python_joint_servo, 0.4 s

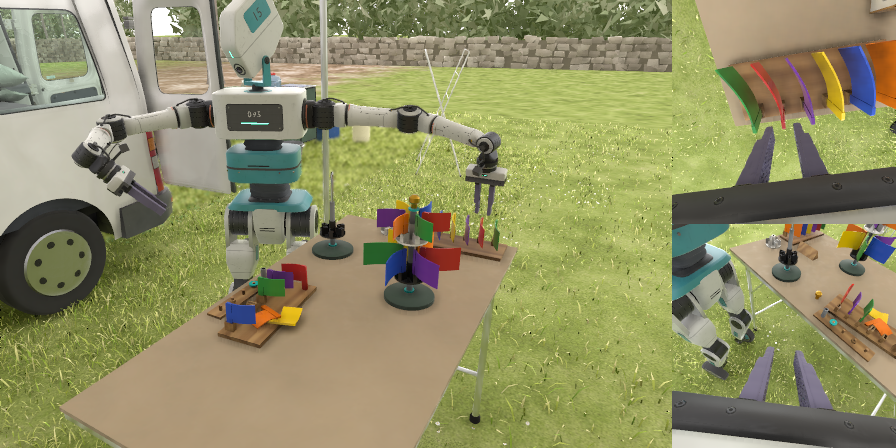R joints 82 55 -86 74 -48 87 -92, 475 -235 1002, -22 67 -71, 95 31 1, 31. L joints 86 86 -104 33 -86 83 -76, 197 819 918, -19 7 -98, -40 -92 1, 30. Torso joints 402. Base. Camera 1844 446 1527, -92 -9 -38, -9 100 -1
right.servo_j([1.439, 0.966, -1.498, 1.291, -0.844, 1.525, -1.611])
right.gripper.move(0.031)
left.servo_j([1.504, 1.506, -1.824, 0.582, -1.500, 1.451, -1.330])
left.gripper.move(0.030)
torso.move(0.402)
base.move(0.000, 0.000, 0.000)

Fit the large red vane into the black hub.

left.servo_j([1.379, 1.478, -1.870, 0.564, -1.363, 1.350, -1.328])
left.gripper.move(0.021)
